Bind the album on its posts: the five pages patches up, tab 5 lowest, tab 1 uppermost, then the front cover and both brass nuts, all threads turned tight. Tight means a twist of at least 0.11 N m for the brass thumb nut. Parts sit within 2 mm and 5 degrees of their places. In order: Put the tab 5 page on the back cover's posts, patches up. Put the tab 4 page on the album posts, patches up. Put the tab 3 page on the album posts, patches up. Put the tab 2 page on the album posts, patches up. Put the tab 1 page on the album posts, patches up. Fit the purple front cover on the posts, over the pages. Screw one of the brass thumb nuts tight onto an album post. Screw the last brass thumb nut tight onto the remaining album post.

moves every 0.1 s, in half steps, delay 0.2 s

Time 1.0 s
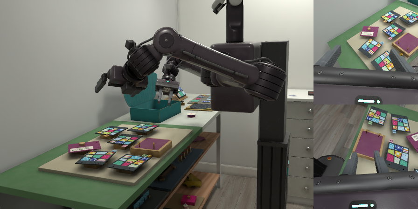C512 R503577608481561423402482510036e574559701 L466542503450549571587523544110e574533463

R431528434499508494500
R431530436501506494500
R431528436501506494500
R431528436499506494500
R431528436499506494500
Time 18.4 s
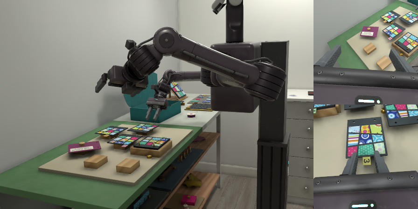C512 R489609661463564433412500548036e589558706 L466542503450549571587523544110e574533463

hold
R502500501
R502504501
R502510500
R502514500
R502516501
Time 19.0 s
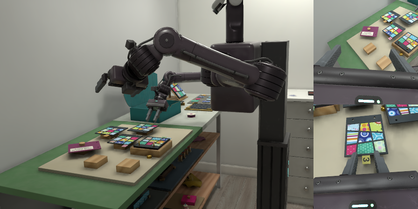C512 R489610661463564433413500549036e589559706 L466542503450549571587523544110e574533463

R502512501
hold
hold
R504498499500500500464
hold
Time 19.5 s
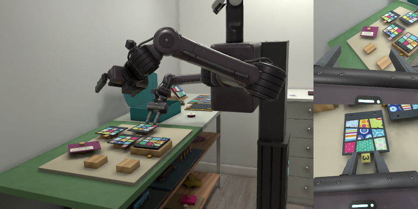C512 R489613661463564433413500548036e589559705 L466542503450549572587523544110e574533463

R502500501
hold
hold
hold
hold
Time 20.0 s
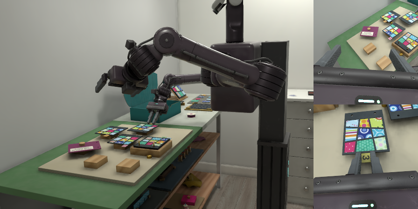C512 R489613661463564433413500548019e589559705 L466542503450549572587523544110e574533463

hold
R502478500
R503456497
R507440478
R512436454500498502500
R515454426500496502500
R519478407500496500500
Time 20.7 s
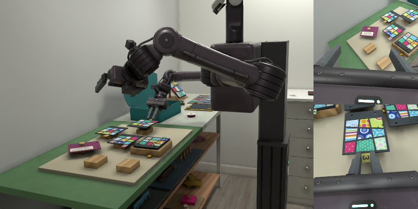C512 R489603658463564433413500548019e590557707 L466542503450549571587523544110e574533463

R519492399498496500500
R518498397498496500500
R520500396500496500500
R521498398500494500500
R519498399498494500500
